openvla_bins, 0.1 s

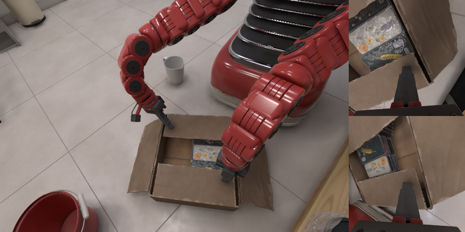R -16 41 690, 50 63 60, -71 -10 70, 0. L 165 204 562, 6 64 76, 86 36 -36, 0. Camera 730, -12 -56 -82

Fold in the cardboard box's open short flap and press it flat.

124 125 132 129 124 131 0 128 128 128 128 128 128 0
